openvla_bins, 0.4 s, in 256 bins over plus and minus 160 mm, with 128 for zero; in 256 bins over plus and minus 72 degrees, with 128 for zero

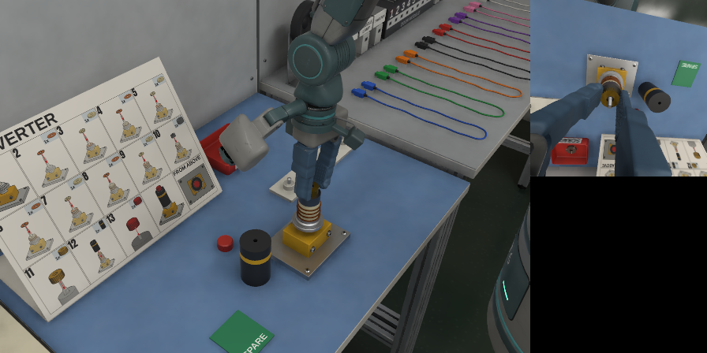R 68 22 921, -5 80 60, -73 37 -57, 26. Base. Camera 748, 1 -77 -64

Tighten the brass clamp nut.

126 122 135 127 196 184 45 128 128 128
